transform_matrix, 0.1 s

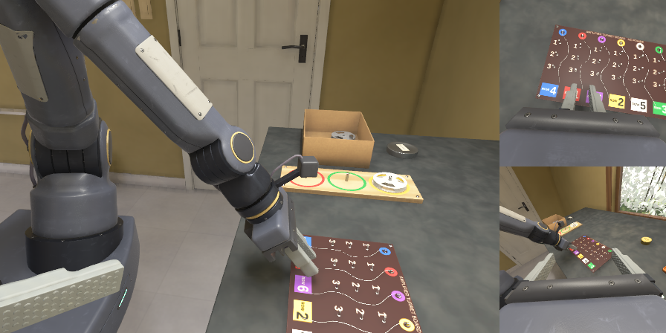R 366 -192 246, 57 76 -30, 77 -63 -13, 110. L 480 101 35, 58 1 -81, 2 -100 0, 22. Camera 423 -282 407, -9 88 -47, 100 10 0
right matrix: 0.285 0.770 0.570 0.366 0.161 -0.625 0.764 -0.192 0.945 -0.126 -0.302 0.246; gripper: 0.110
left matrix: 0.813 0.025 0.582 0.480 0.022 -1.000 0.012 0.101 0.582 0.003 -0.813 0.035; gripper: 0.022

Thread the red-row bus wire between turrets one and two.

right matrix: 0.284 0.771 0.571 0.366 0.162 -0.625 0.763 -0.192 0.945 -0.124 -0.302 0.246
left matrix: 0.813 0.024 0.581 0.481 0.021 -1.000 0.012 0.101 0.582 0.003 -0.814 0.034; gripper: 0.000
